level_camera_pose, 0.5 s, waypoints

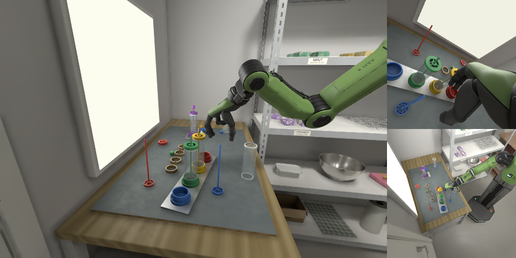R 95 214 566, 13 99 10, -78 4 62, 62, tips 15 8 124, 24 85 125, 6 85 126, -10 40 66. Base. Camera 412, 0 32 95, 100 0 0
R524553391513599510422504562062t500500500i500500500m500500500r500500500 B500500500

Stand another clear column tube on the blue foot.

R526560389515599505425508566062r500500499
